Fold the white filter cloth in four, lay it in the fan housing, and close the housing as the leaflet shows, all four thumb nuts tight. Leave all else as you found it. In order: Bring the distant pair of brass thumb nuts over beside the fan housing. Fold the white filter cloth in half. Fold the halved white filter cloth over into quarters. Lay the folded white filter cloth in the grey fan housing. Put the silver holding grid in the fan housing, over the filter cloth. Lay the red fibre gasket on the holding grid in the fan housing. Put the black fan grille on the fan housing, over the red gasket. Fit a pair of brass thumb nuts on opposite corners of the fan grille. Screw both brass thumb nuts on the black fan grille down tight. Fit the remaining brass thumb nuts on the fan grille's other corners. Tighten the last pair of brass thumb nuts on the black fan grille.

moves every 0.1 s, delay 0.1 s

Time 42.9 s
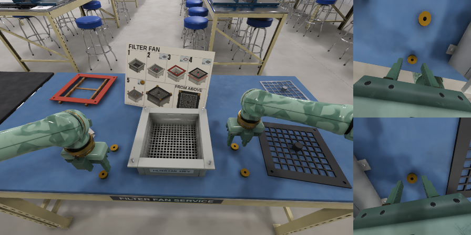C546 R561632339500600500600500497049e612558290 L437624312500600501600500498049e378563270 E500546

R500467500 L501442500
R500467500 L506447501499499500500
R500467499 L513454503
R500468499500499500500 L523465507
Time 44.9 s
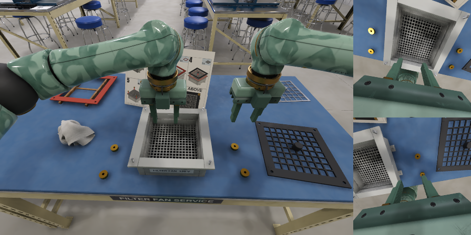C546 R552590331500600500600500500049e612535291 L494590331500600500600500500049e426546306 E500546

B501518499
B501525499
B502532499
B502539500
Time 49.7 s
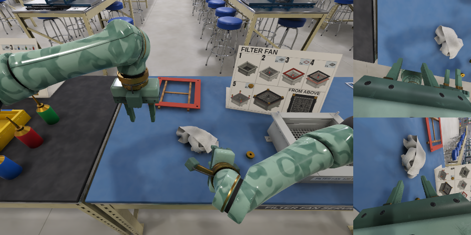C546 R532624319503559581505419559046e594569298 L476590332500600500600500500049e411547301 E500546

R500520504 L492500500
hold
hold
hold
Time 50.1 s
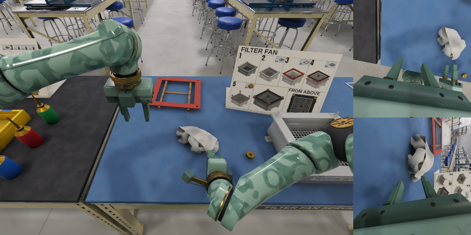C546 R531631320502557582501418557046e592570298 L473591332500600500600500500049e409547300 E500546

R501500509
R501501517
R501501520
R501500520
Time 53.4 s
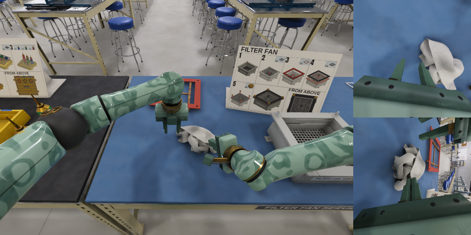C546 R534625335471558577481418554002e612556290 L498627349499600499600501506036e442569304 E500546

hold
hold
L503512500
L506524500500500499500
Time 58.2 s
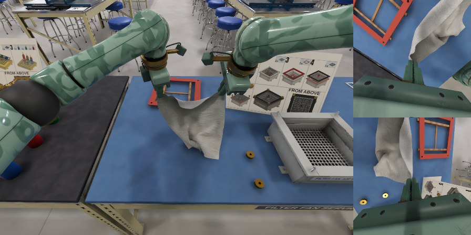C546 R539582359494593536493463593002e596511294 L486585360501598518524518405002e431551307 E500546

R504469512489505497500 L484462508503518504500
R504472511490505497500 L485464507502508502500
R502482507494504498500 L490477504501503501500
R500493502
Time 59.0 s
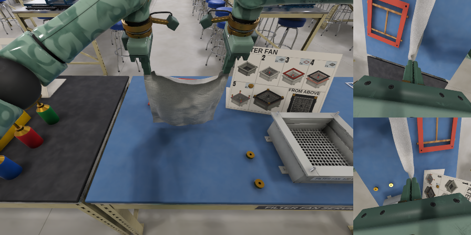C546 R541569364500598522500478598002e587509296 L479569364500598522500522402002e429543307 E500546

hold
hold
hold
hold
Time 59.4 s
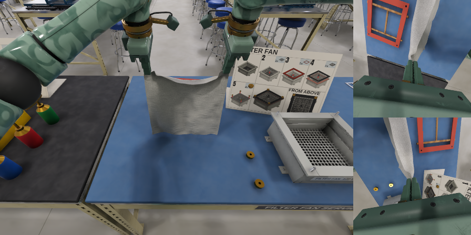C546 R541569364500598522500478598002e587509296 L479569364500598522500522402002e429543307 E500546

hold
hold
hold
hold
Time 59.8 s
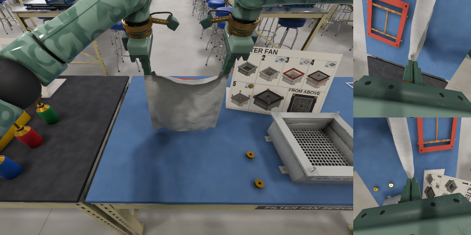C546 R541569364500598522500478598002e587509296 L479569364500598522500522402002e429543307 E500546

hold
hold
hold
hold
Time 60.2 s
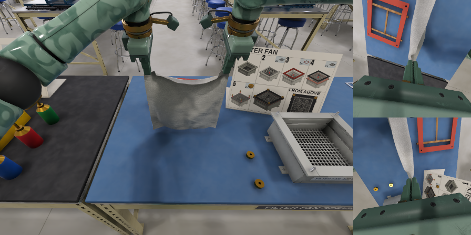C546 R541569364500598522500478598002e587509296 L479569364500598522500522402002e429543307 E500546

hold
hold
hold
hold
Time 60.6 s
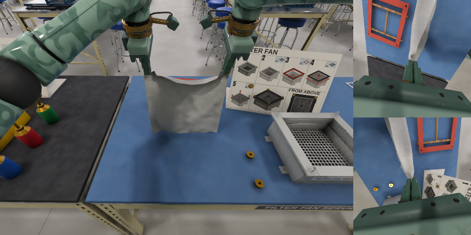C546 R541569364500598522500478598002e587509296 L479569364500598522500522402002e429543307 E500546

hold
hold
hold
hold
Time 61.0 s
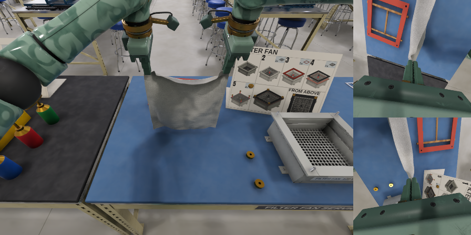C546 R541569364500598522500478598002e587509296 L479569364500598522500522402002e429543307 E500546

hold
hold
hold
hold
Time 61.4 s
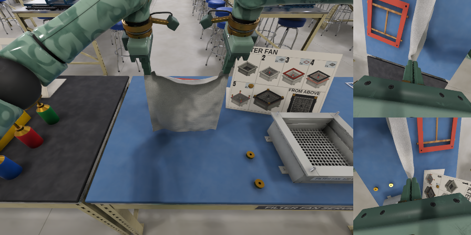C546 R541569364500598522500478598002e587509296 L479569364500598522500522402002e429543307 E500546

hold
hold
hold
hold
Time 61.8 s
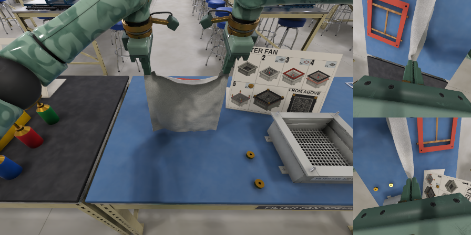C546 R541569364500598522500478598002e587509296 L479569364500598522500522402002e429543307 E500546

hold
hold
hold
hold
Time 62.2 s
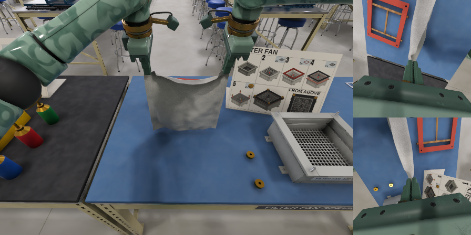C546 R541569364500598522500478598002e587509296 L479569364500598522500522402002e429543307 E500546

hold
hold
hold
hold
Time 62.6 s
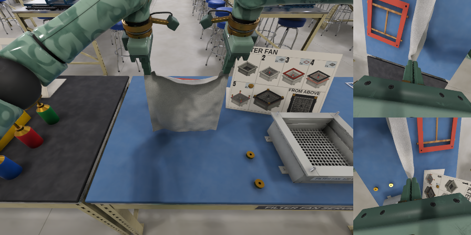C546 R541569364500598522500478598002e587509296 L479569364500598522500522402002e429543307 E500546

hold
R502511489 L499511490
R503522479e515500494 L497522479
R502526470498500501500e517499492 L496526470499500500500
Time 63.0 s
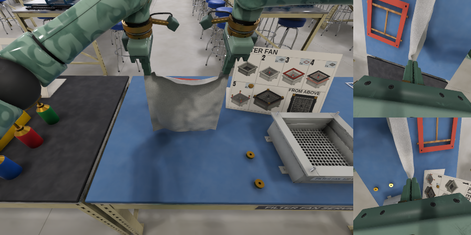C546 R542573361500598522500478598002e591509295 L479573361500598522500522402002e425547306 E500546

R501523466497500500500 L497524465497500500500
R501523461496500500500 L499524461496500500500
R501522458496500500500 L499523458496500501500e482511493
R501522457496500500500 L500522456495500500500e484511493
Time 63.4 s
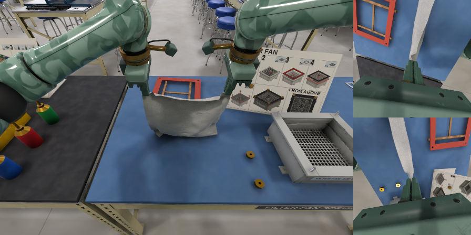C546 R542583347500598519500481598002e597508291 L478583346500598519500519402002e416552303 E500546

R500522456495500500500 L500522456495500500500e485509493
R499522456495500500500 L499522456495500500500e486509493
R500522457495500500500e512510498 L499522456495500500500e488509494
R500521457496500500500e512513499 L499522456495500500500e490509494
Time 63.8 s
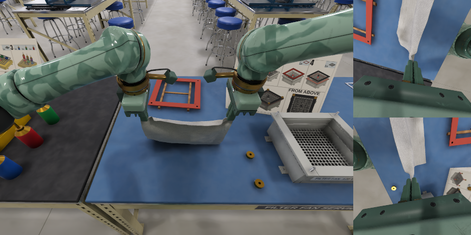C546 R542592328500599513500487599002e602510289 L478592328500599514500514401002e410556300 E500546

R500522457496500500500 L500522456495500500500e492510494
R500521457495500500500 L499522456495500500500e493511494
R500522456495500500500 L499522456496500500500e495512495
R500522457496500500500 L499522456496500501500e497513495
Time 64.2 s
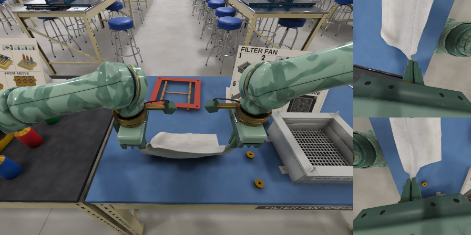C546 R542601310500600507500493600002e605513289 L478602310500600508500508400002e407561298 E500546

R500522457496500500500e504518506 L500521456495500500500e499514495
R500521457495500500500e503522508 L500521456495500500500e500515495
R500520460496500500500e499518508 L500520460496500500500e501516496
R500512475 L500512475497500500500
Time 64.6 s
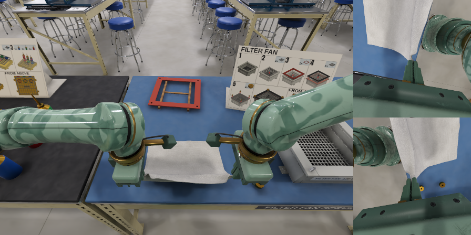C546 R542611292500600501500499600002e605520292 L478611292500600502500502400002e407567296 E500546

R500504490499500500500
R500500499
L500499500
hold
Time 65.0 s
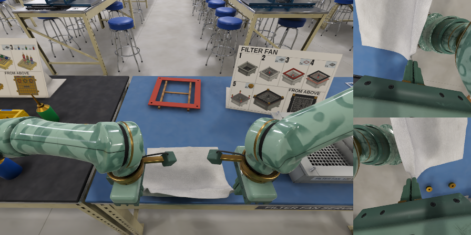C546 R543613288500600500500500600002e605521293 L478613287500600500500500400002e407568295 E500546

hold
hold
R500512508500501500500e502513504 L500513508500497500500
R501525516500503500500e504530507 L499525516500495500500e498511495
R501528522499504500500e504532506 L499528521499494500500e497522488
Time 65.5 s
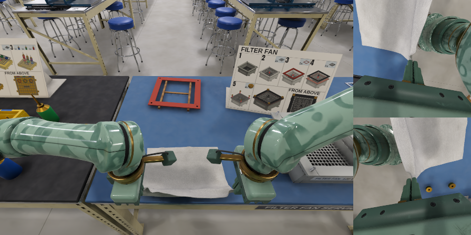C546 R542616290500600500501500600002e605527295 L478617290500600500503500400002e406571294 E500546

R501523525498505500500 L499523524499493499500e498523486
R500517527495508501500 L499517525495491499500e499516490
R500511529491511502500 L499512528491489498500
R500506532489513503500 L500507532489487497500
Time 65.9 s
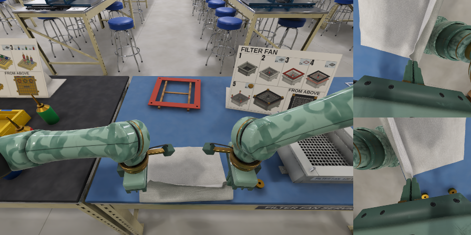C546 R543626301499600494511506599002e605534296 L477626300501600494515494401002e406578291 E500546

R499505533489513503500 L500505533489487497500
R499505532489512503500 L500504532489488497500
R499505530490512503500 L500506530490488497500
R500507526492511502500 L500507526492489497500
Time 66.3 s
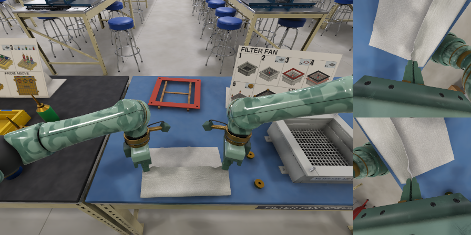C546 R542629314493597477528524593002e602539298 L477629314508597478532477408002e410577292 E500546

R500508522494510502500 L500507522494490497500
R499509519495510503500 L500508519496490497500
R500509519496509503500 L500510518496490497500
R500510519496509503500 L500511518495491497500
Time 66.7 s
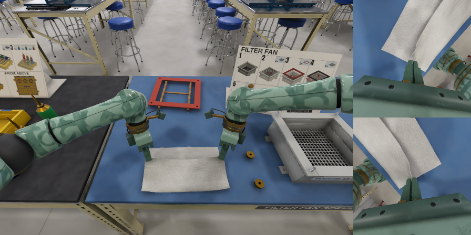C546 R542632324485594470540534585002e599545300 L477632323516594471544467416002e413579293 E500546

R500510519496509503500 L500510518495491497500
R499510519495509503500e492521502 L500510518496491497500
R499510519495509503500e491523502 L500510519496491497500
R500510519495509503500e489523502 L500510519495491497500
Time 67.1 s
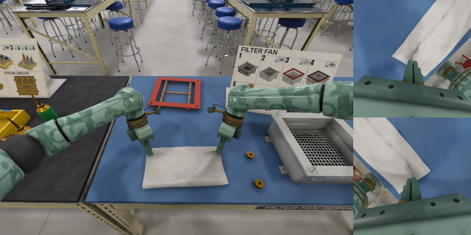C546 R542637332477591465549542576002e595554302 L477637331525591466552458426002e418581295 E500546

R500509518496509503518e488521501 L501509518496491497518
R500506511e492513500 L501505511498494498500
L500502503
hold
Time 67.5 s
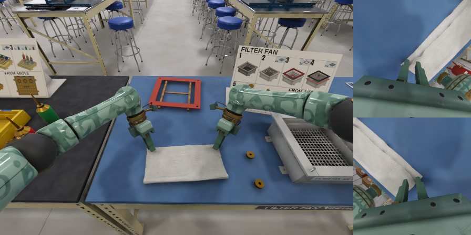C546 R542640338470588463555547569020e591560302 L477640337531588464558452434019e422581296 E500546

hold
hold
R506489508500500500519e501501500 L493490507500500501520
R512478515501499500539e502497500 L487479514501501501539
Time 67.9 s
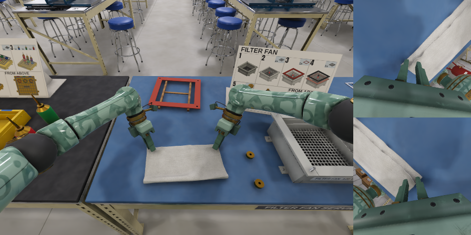C546 R542640338471588463555547569020e592560302 L477640337531588465558453434020e422580296 E500546

R512472514505494499500 L488471515506506501500
R508469509510488498506 L491469509511512501500
R505467505514485497500 L494468504513516503500
R503467501514484497500 L497467501514517504500
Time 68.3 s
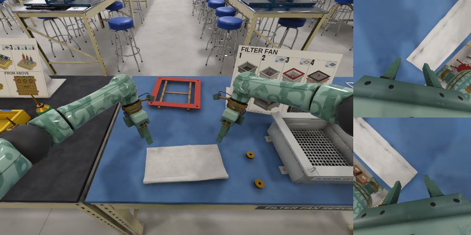C546 R547628344476592470547538579060e596552301 L472628342526592471551462423058e418573298 E500546

R501468495513483497500 L500468496513517504500
R499469489512482496500 L501469490512517504503e489490500
R497470485512482495500 L502470485512518505500
R497471484511482494500 L503471483511518506500
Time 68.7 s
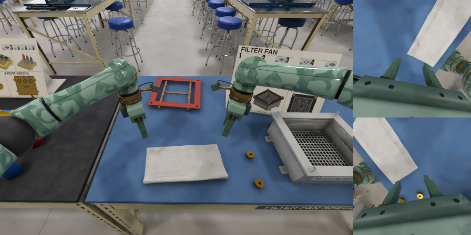C546 R547614341487598484526519595060e603543298 L472614340514598484531481407061e413568298 E500546

R497470483511482494500 L504471483510518507500
R497471483510483494500 L504471483509517507500
R496471482507488495500e504475494 L504470483507513505500
R495472483504493496500e502477495 L504472483504508503500
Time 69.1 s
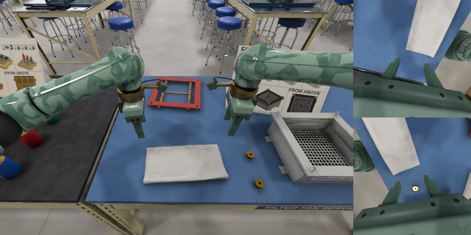C546 R545602335498600498502502600060e606533295 L474602333502600498507498400061e411560300 E500546

R497482489501497498500e501487497 L503483489
hold
hold
R500500500
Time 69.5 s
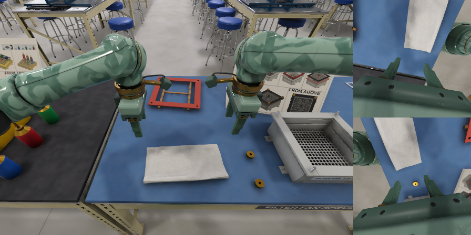C546 R545595331500600500498500600060e606530294 L475596329500600500502500400061e410556300 E500546

R499501499500497500496 L503500498500498500495
R499507501500486500500 L517506494501487500500
R500514504500475500496 L533514491502475500497
R500518504500469500500 L542517489502469500500e530503510
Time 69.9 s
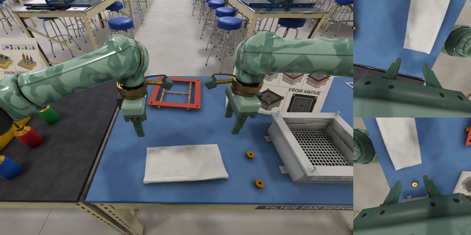C546 R544598331500600500485500599052e606533295 L480598328500600501515501401053e416556302 E500546

R500518504500468500497 L543517489502468499496
R499518504500468500500 L543517488502467499500
R498518504500467500496 L542518488503467499496
R499518504500467500500 L542517488503468498500
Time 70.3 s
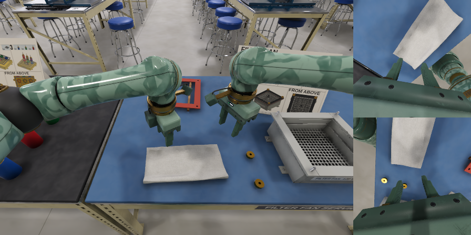C546 R544606334500600500442500581045e605542297 L498606324499600503559503419045e430556306 E500546

R499518504500468500497 L542517488503468497497e537505503
R499517504500468500500 L542517489503468497500e539507500
R499517504500468500500 L543517489502468497500
R499518504501468501500 L542517489502468497500
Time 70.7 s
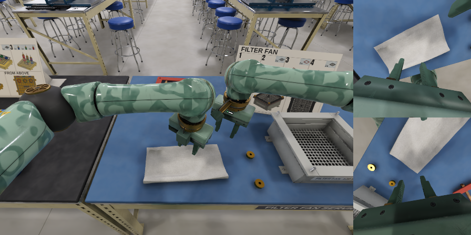C546 R544613335500600499411501545042e604550297 L516613319499600507589504455042e447558307 E500546

R499518504501469501500 L542518488503468497500
R499518504500474500500 L543518488503470497500
R499517504500480500500 L543517488502474497500
R499517504501485500500 L542517489501485498500
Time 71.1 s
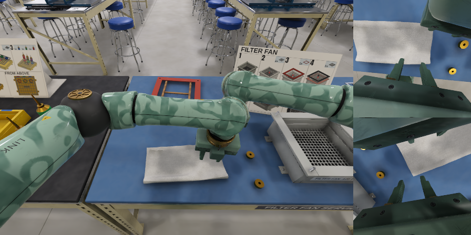C546 R543622337500600499400500505042e602557297 L534621315499600510600502498042e465560303 E500546

R499516504501490500500 L539516489501495499500
R500510503 L525510492
R499503501500499500500
hold
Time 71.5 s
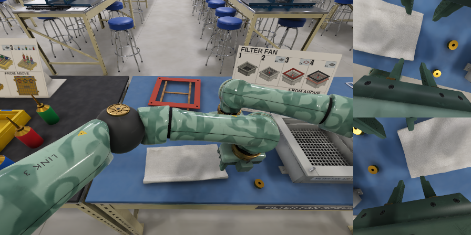C546 R543627339500600500400500493042e601560297 L547627311498599510600501507042e476562298 E500546

L499499501500500499500
R501502499 L500501501
R501512495499500502500 L499512502501500501500
R500522492497500503500 L497523504501500503500
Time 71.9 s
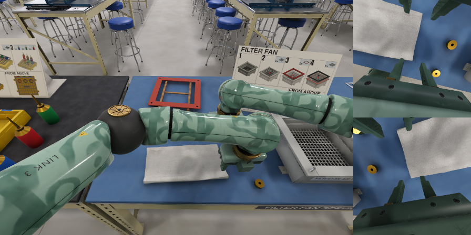C546 R543628339500600500400500493042e601562297 L547627312499599511600500507042e477563298 E500546

R500525492496500503500 L497525504501500504500
R500521495497500503500 L498521503502500504500
R500517497498500503500 L499516501
R500514498 L500513500
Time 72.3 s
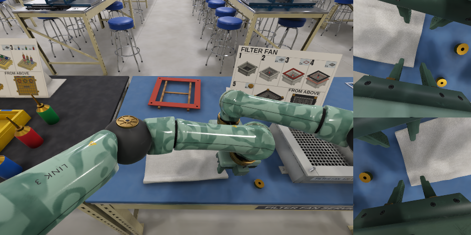C546 R543638336495600495400495493042e601567295 L546637313493599512600506507042e480568294 E500546

R499513499 L500513500e501514495
R499512500 L500512500e500517494
L499508500e499511495
R500503500 Le500504498
